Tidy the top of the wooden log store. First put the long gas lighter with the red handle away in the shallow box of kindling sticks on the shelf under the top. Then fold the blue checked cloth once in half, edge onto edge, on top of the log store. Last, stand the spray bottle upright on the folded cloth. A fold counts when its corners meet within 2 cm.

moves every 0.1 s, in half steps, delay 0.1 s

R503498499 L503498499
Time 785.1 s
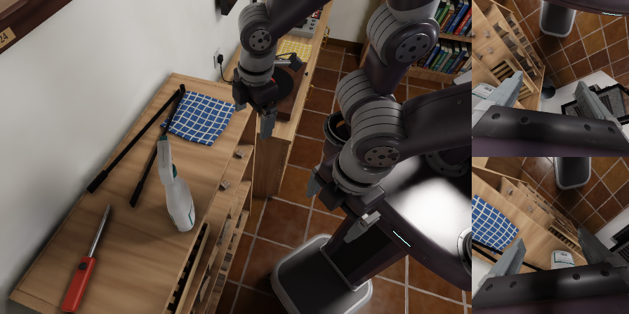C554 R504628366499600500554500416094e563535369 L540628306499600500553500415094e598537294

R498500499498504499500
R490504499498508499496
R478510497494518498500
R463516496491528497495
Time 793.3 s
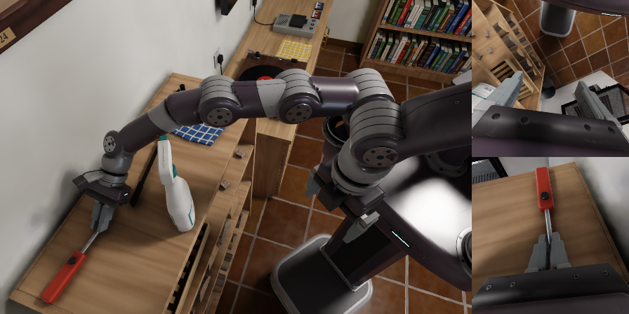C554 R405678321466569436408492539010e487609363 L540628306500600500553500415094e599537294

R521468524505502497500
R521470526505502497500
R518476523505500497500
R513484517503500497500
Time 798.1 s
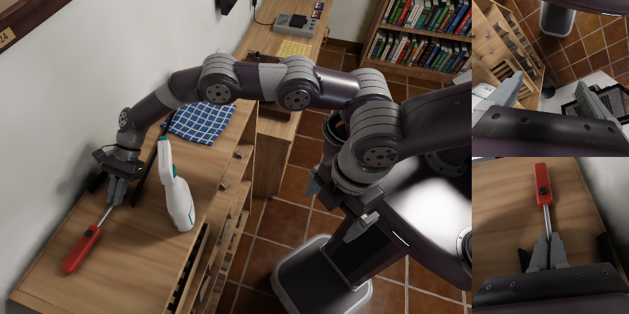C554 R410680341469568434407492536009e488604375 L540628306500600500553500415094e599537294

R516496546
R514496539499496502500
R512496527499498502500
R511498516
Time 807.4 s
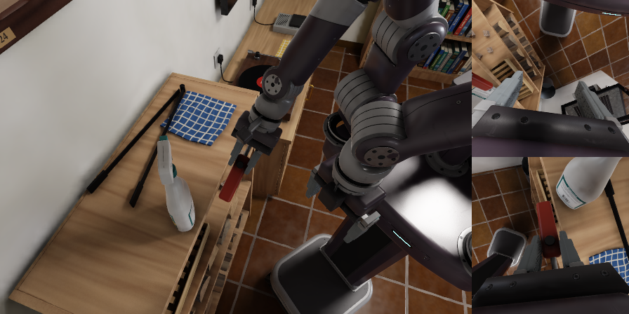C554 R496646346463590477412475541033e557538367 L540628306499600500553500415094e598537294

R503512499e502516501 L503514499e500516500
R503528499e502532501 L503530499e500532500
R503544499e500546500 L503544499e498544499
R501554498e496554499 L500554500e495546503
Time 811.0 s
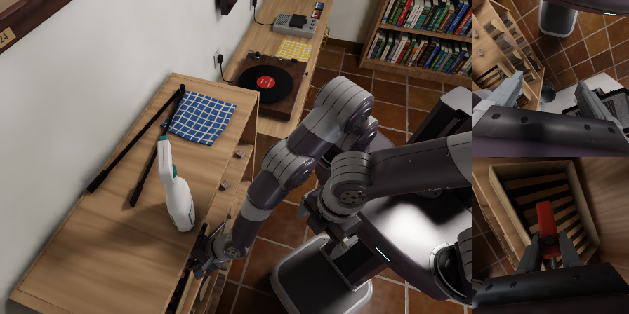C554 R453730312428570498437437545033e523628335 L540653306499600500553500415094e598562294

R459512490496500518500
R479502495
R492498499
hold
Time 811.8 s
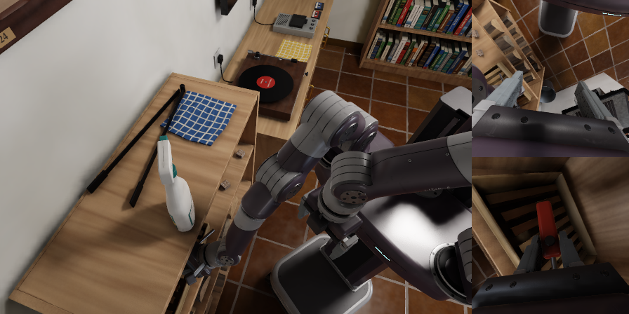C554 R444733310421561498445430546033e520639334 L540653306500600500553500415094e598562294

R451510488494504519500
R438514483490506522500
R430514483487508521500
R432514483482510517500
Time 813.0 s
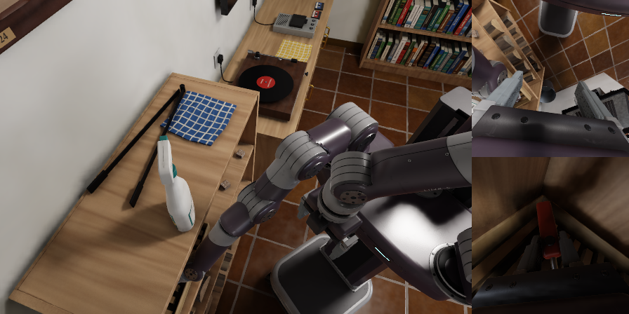C554 R415742302414551493467454582033e510668333 L540653306500600500553500415094e599561294

R501502498489502494500
hold
hold
hold
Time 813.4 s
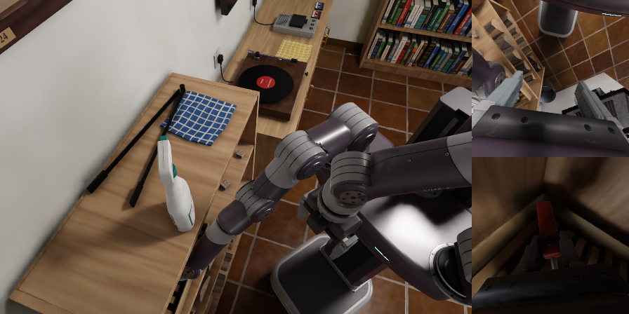C554 R414744301416553491466461586033e508668334 L540653306500600500553500415094e599562294

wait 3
R504498501
hold
hold
R502496501
hold
R502498501
R502504501
R504508501
R504508501
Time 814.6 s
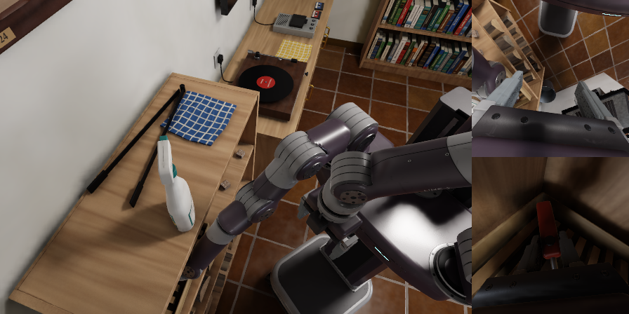C554 R414745302416553491466461585033e508668334 L540653306500600500553500415094e599562294

R503508499
R503508499
R503508499
R502508501
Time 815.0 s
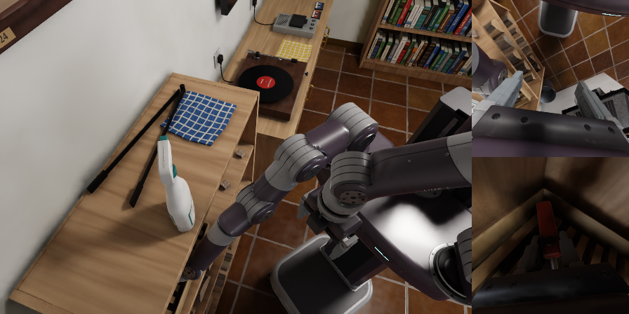C554 R414747302416553491466461586033e509671334 L540653306500600500553500415094e599562294

R504496501
hold
hold
hold
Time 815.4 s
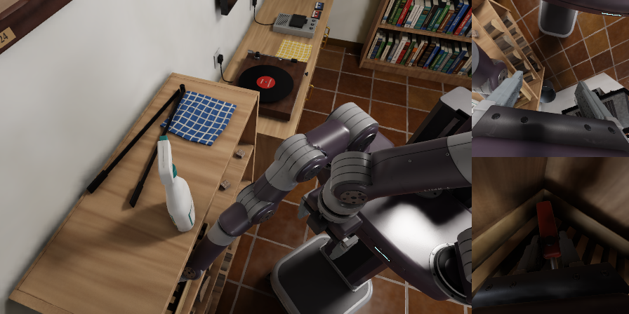C554 R414747302416553491466461585033e509671334 L540653306500600500553500415094e598562294

hold
hold
R502496501499502502515
R502494501
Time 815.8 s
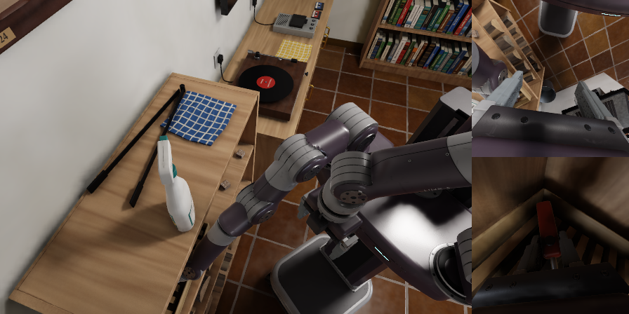C554 R414747302416553491466461586033e509671334 L540653306500600500553500415094e599562294

R503496499500500500500
R504498501
R504496501
R504494501
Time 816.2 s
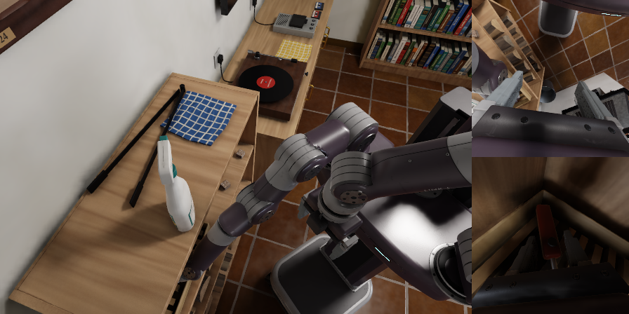C554 R414746302416553491467461586048e509671334 L540653306500600500553500415094e599562294

R506492502
R513488504
R529480514504502501500
R545474524509504503500
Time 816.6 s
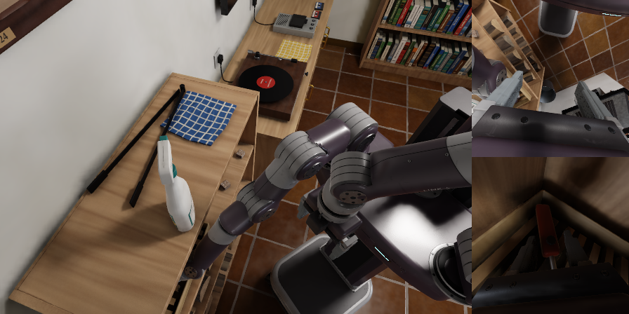C554 R416745302416553492467461586048e509669334 L540653306500600500553500415094e599562294

R565470539514508503500
R581470553518510502500
R592472565523510501500
R597476570526510498500
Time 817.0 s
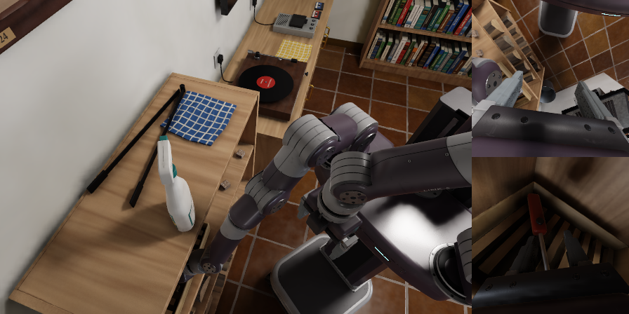C554 R430739311415552501472451583048e514657334 L540653306500600500553500415094e599562294

R598478571523510493500
R600476572523510489500
R599474569520510484500
R599470569518508479500
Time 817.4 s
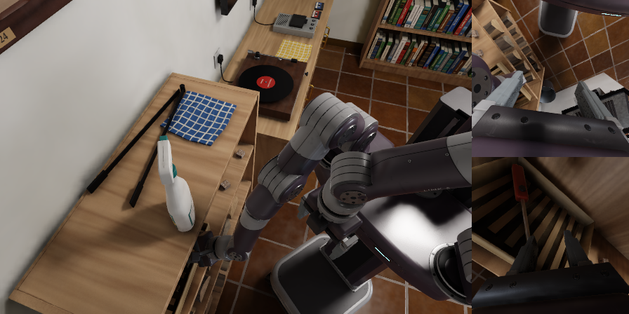C554 R451735325418556515473440576048e522643335 L540653306500600500553500415094e598562294

R597466569513508475500e520414511 Le500500500
R598460567508510469500e516406514 Le501500498
R597454569503512465500
R595448570499516464496
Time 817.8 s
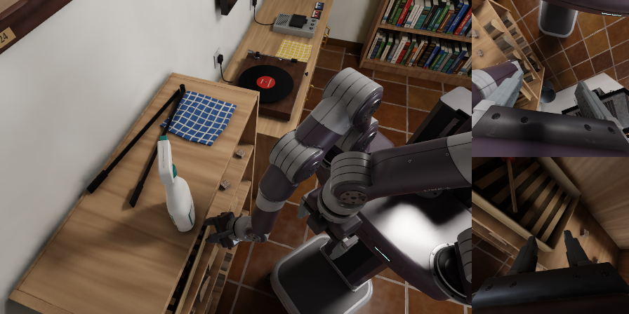C554 R471728339431569523465441573048e527625337 L540653306500600500553500415094e598562294

R590442572495522465500 L497500508499502502500
R584438570490526467497 L488502517501506504493
R577434572485532470500 L474508533499512508500
R571430572484536473497 L461512548500516513489
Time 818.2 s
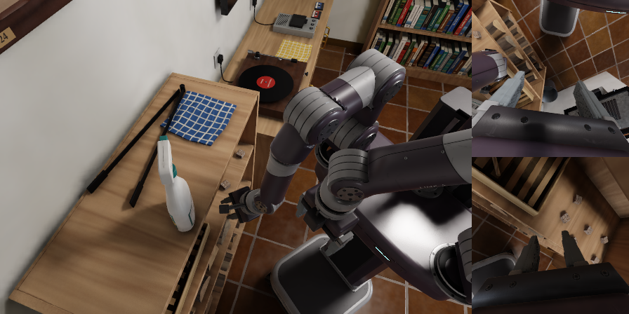C554 R488716353453584526463454581041e532604347 L538654308498600500551501414087e597562294

R562426574484538480500e516404554 L447514564501522515500e483504513
R555424575484538486496e518408554 L437516574502526518492e458518532
R548424577486538491500e522414554 L430518582500528519500e472510520
R543426580487538494497 L429518586501528522491e454526544
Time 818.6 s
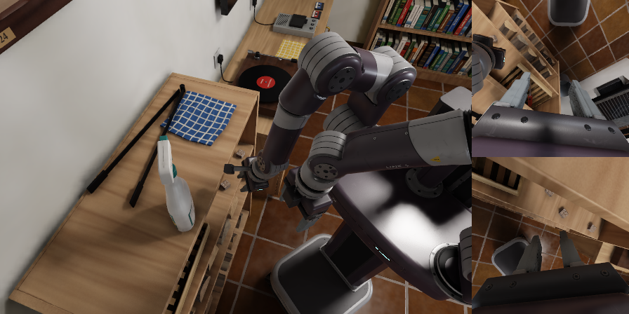C554 R500701368470592524481470593034e537584359 L526657322487599501536506407070e590565299

R533426583489536501500 L430518588501528522500e454530542
R523428588491534508497 L431518586501530522491e456532542
R512432595494532513500 L433516587501530522500e458536543
R503438598494530517500 L433516587501528522491
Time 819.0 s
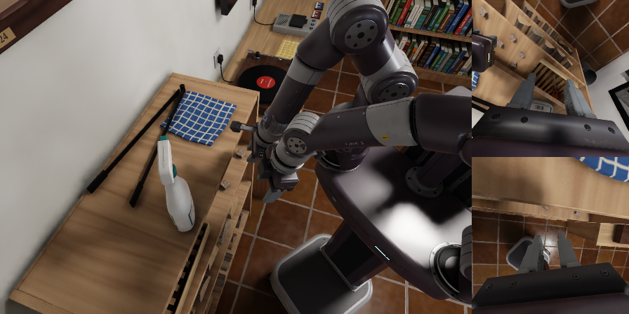C554 R505686386473594522505478598028e547569370 L511661340474597505515509402052e580571308

R490446600492528523500 L433516587501528522500
R478454604493526527500 L435516588501528523491
R468460607495522528500 L436514588501528523500
R466466607494520530497 L437514586501528523495
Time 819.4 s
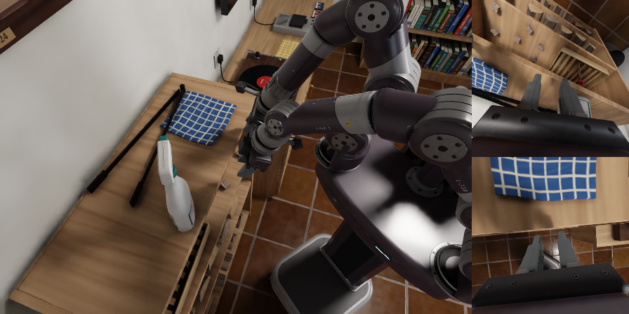C554 R502675408462590522526487596028e557565375 L497664358462592510494509401034e572580318

R466474600494518530497 L437516586502528526500
R468482588497516527500e490528530 L440516585502528526497
R473490567499514521500e482520534 L442514584502528526500
R480498548499510516500 L445514581502526526500
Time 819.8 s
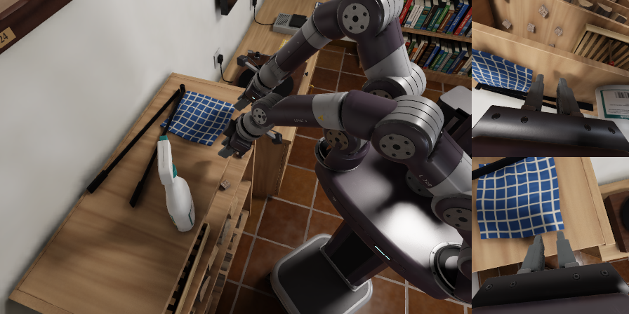C554 R495671427448582524538497592025e556570380 L484668376451585518474506404026e565592327

R485500531499506510500 L454512569501522523500
R494500517500504506500 L464510556502518520500
L476504539502514513500
L486502523501508509500
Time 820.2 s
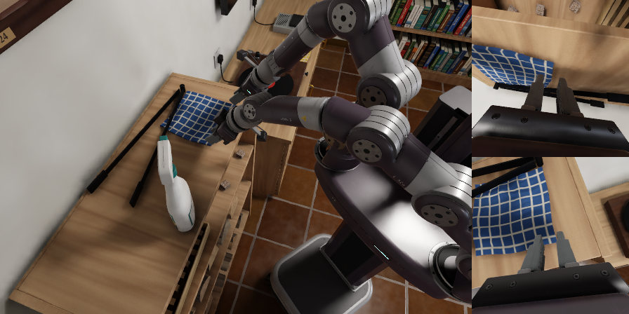C554 R493672433444579525542501591025e554572385 L475671390442577526459501409026e561604334

L492500510
L497498501501502503500
L501498498
hold
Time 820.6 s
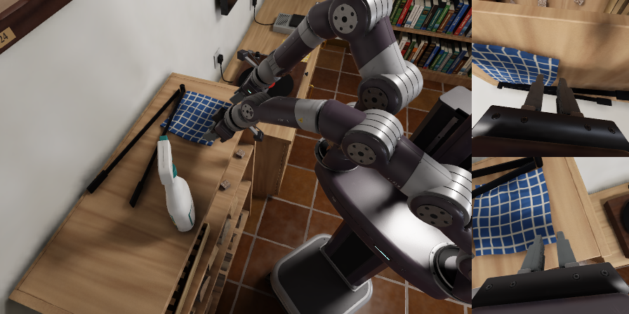C554 R493672433444579525542501591025e554573384 L473671392441576528457500410026e559608335

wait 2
R501498498 L503498497
R501498496 L503496497
L503496497
hold
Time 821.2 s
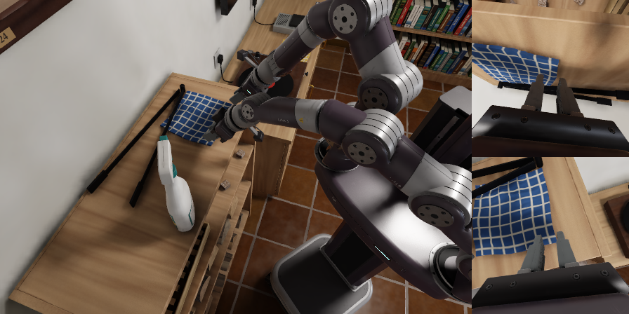C554 R493672433444579526542501591025e554573384 L473671392441576528457500410026e560607335

R501498498
hold
R500502500500498500500 L501502498
R499508502 L499508497
R496516505500498500500 L497518497
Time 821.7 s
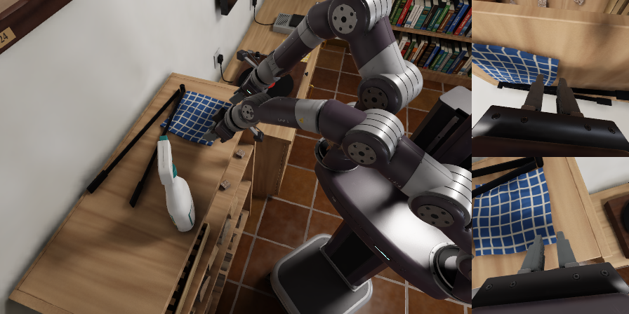C554 R492672433444579525541501591025e554573385 L473671392441576528457500410026e560607335

R494524506500496500500e479514525 L492528497
R494528506e478516528 L492532497
R496528505500498500500e481516525 L494530498501500503500
R499522502e485512518 L499524497
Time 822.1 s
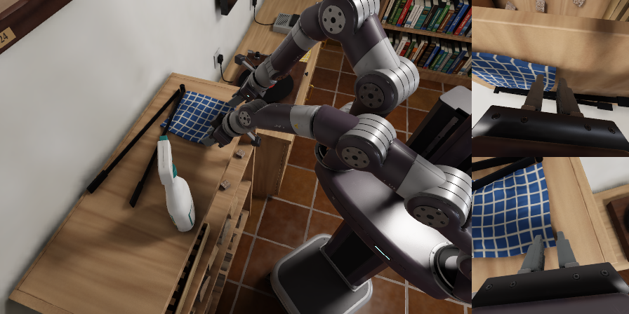C554 R491678435444579524540501592025e551576389 L471677392441576528457500410026e558611336

R503512499 L503514497
R503506497 L505508497
hold
hold
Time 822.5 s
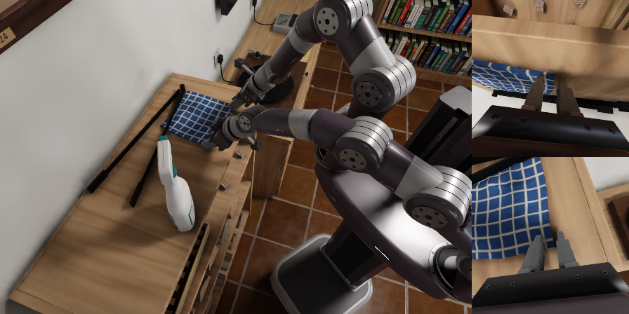C554 R491681435444579524539501592025e549578391 L471680392440575529457500410026e557613336

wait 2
R501500498 L501502498
hold
R500502500 L501504498
hold
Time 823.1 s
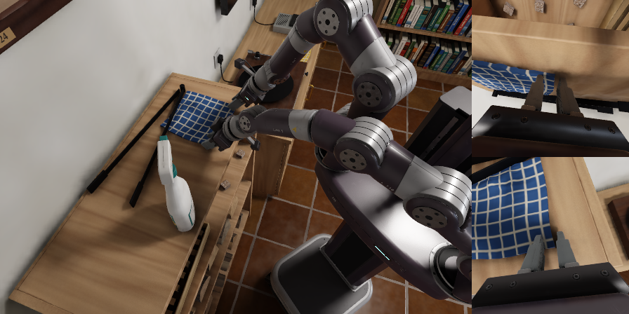C554 R491681435443579524539501592025e549578391 L471680392440575529457500410026e557614336

L500504500
R498502499 L498504499
hold
hold
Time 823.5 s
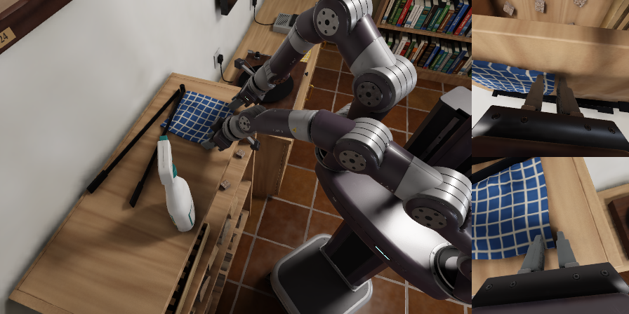C554 R490681435443579524539501592025e548578391 L471680392440575529457500410026e557614336

hold
R499502497501500498491 L500504500498500499490
R499502497501500498483 L502504501498500499482
R499502496
R499502496500500500495 L501506498500498500495
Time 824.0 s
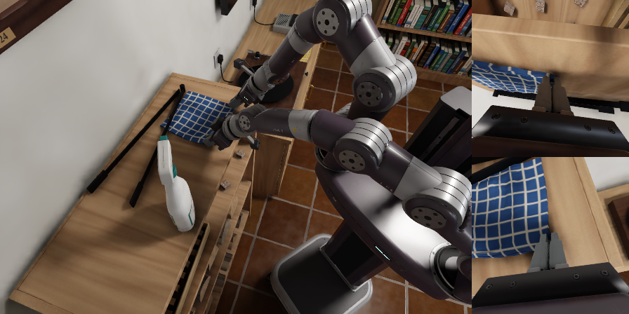C554 R490681435444579524539500592007e548578391 L471680393440575529457500410006e557615336

L503506499
R501502496
R499502496 L503506499499500497500
hold
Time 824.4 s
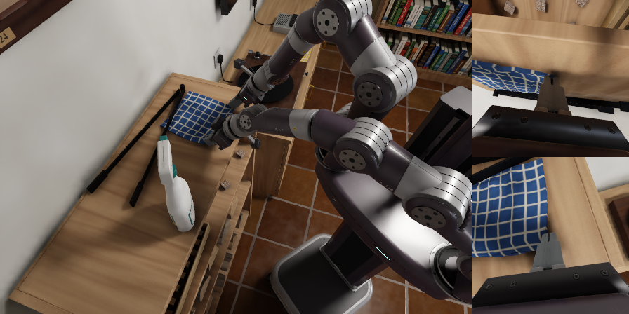C554 R490681435443579524539501592001e548578391 L471680393440574529457500410002e557615337

hold
hold
R501500496 L503504497
R504498495 L504502495
R509494492 L508498490
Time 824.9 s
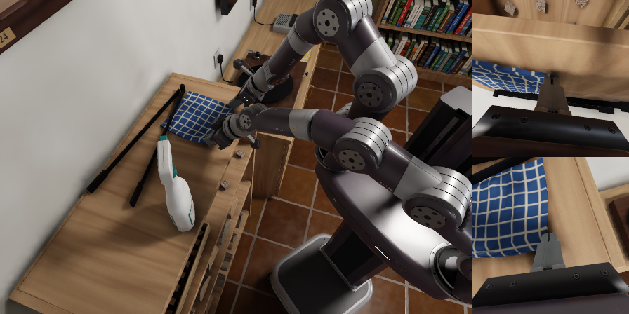C554 R490681434443579524539501592001e548578391 L471680393440575529457500410002e557615337

R514490490e502486501 L511492485e501490498
R518488485498498499500e502482501 L517490480498500499500e508478490
R522488480496498499500 L520488477499500497500e509470492
R523490480494498498500 L521490475497500497500
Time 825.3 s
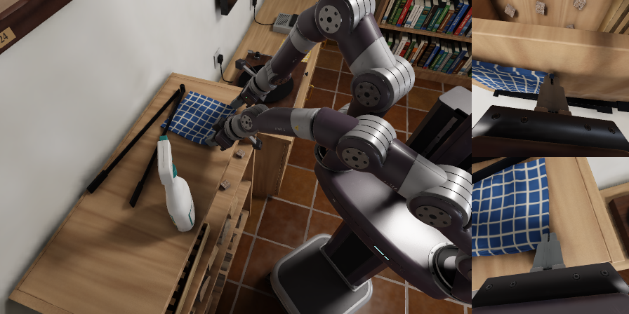C554 R492680433444579523539501592001e549576390 L473679391441575529457500410002e559611335

R524494479494498498500 L523494476497500497500
R518498483 L519496481497500497500
R512496489499498497500 L513496487499500497500
hold
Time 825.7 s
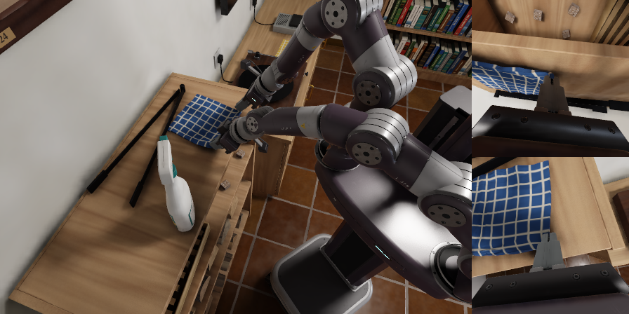C554 R496678429444581519538504592001e551573389 L477678387442577528457500410002e561605333

R503498499
L501498498
hold
hold
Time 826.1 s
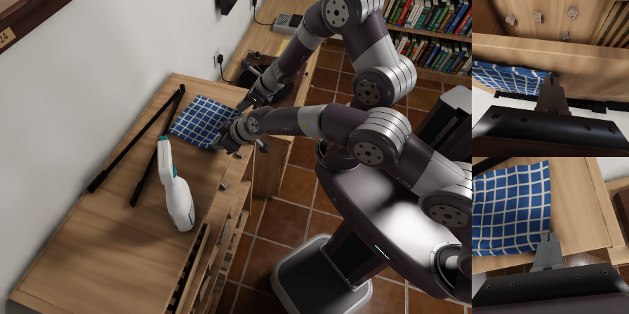C554 R497678428445581519537504593001e551572389 L478678387443577528457500410002e561604333

R504498495500500500500 L505498491
R508498490498500499500 L509496486498500499500
R513496481496500499500 L516494478499500497500
R517494474494498498500 L523494470497500497500
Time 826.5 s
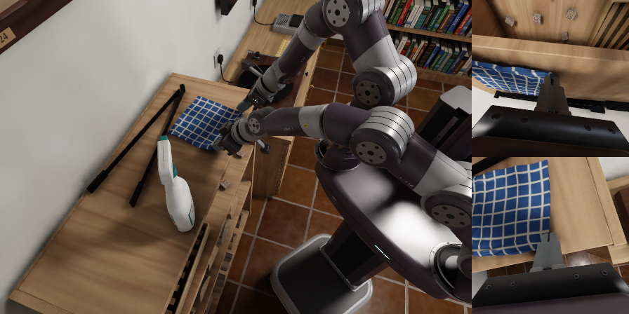C554 R497678427445582518537505593001e552572388 L479678385443578527456500410002e561603332

R523492468492496499500 L530492462497500495500
R529492463490494499500 L535492459497498495500
R534492463489492496500 L538492462497496495500
R535492465489492496500 L541494465496496494500
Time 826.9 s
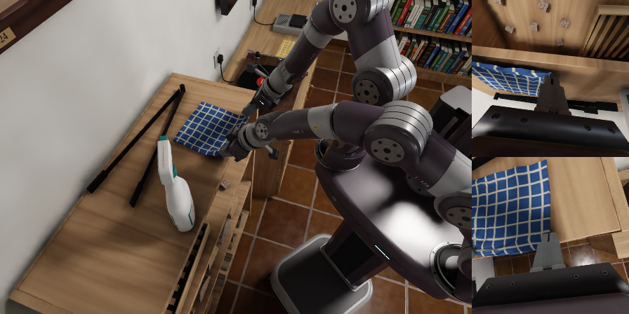C554 R502677420446583511534510593001e554569387 L485677378446580526457500410002e564596329

R539494471491492497500 L544494469496496494500
R541494474492492497500 L546492471497496495500
R537494477496494499500 L542494476499496497500
R532494481498496499500 L536494480498496499500
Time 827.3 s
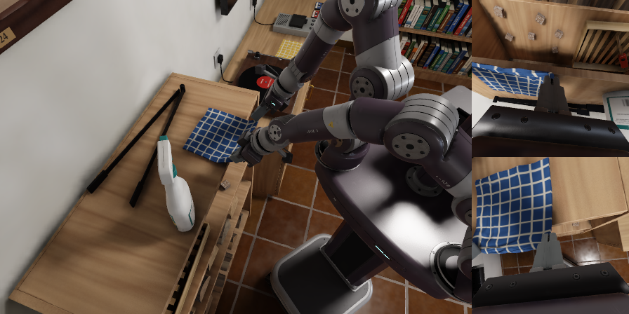C554 R510676415447585503529515594001e557566385 L494675372448582523459500409002e569589325

R523496487 L528496486
R513496492501498498500 L518496491
R506498496 L508498494501498498500
L503498497
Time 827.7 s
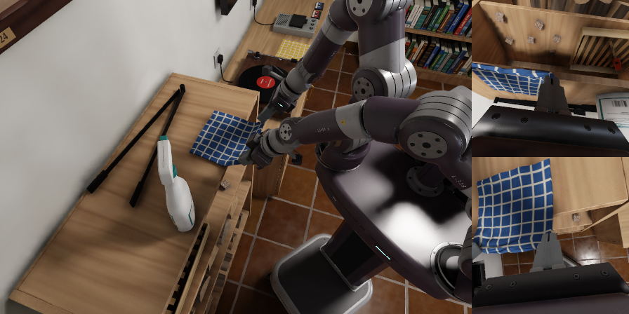C554 R514675412447585502528515595001e559565383 L499675370447582522460499408002e573586324

hold
hold
R500496500 L498494499
R495490503 L493490502
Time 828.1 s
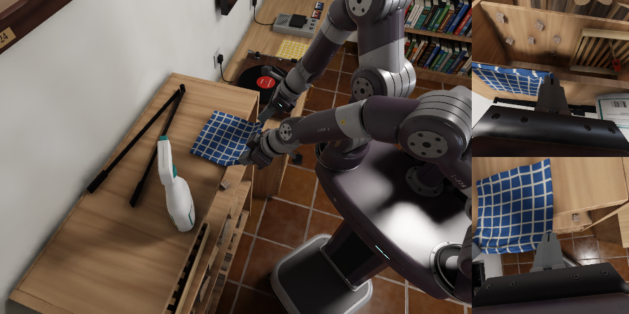C554 R514675412448585502528515595001e560565383 L499675370448582522461500408002e573586324

R485484506503502499500 L484482505498500499500
R478478509504502499500 L474476508499498497500
R468474513507502498500 L467474510497498495500
R463472515507504498500e499498485 L462474513497498495500
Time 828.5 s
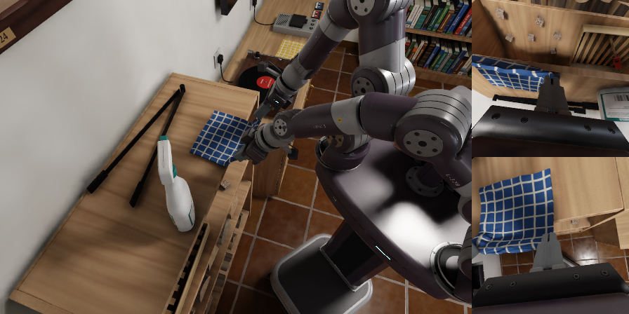C554 R510672414448585504529513595001e559563382 L495671372449583521461500408002e572586324

R458478518508504496500e493502489 L457478515497498495500
R455484521508504496500e485504501 L454484516499498496500
R451490521508504496500e474502514 L452492518499498496500
R451498519506504496500 L453502520
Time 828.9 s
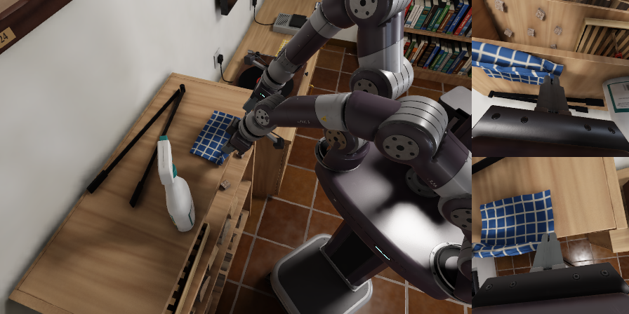C554 R501668418451587509532508594001e558563380 L486667375452586519462500407002e566591327

R453508520506504496500 L454510518501498498500
R458514519504504495500 L454514516
R463516517502502494500 L459516514502500501500
R468514513502502494500 L465516511504500501500
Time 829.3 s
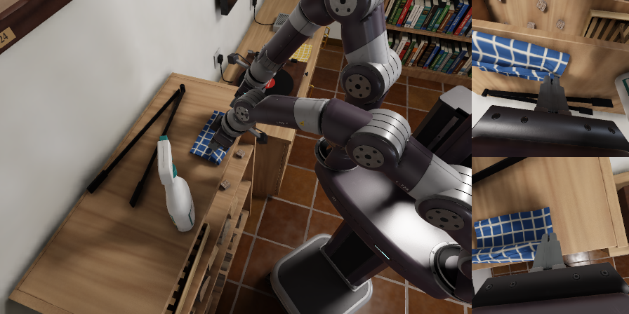C554 R491670422455588513535504594001e550564385 L476669379454587519463501407002e559602330

R478510509503502497500 L474514508
R487506506 L486510504
R497502501501500498500 L496502501
hold
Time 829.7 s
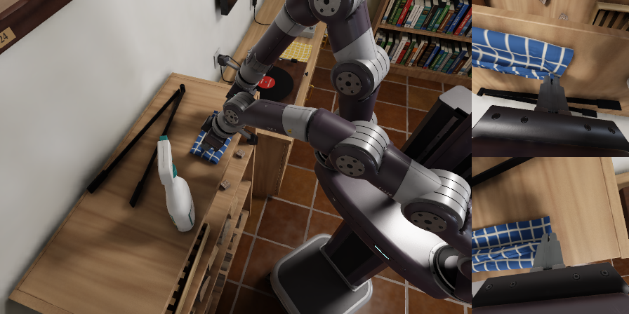C554 R486673424457589514536502593001e544566388 L470672381454586521463502407002e555612332

hold
hold
R497500501 L501502498
R492504504 L496504501501500503500
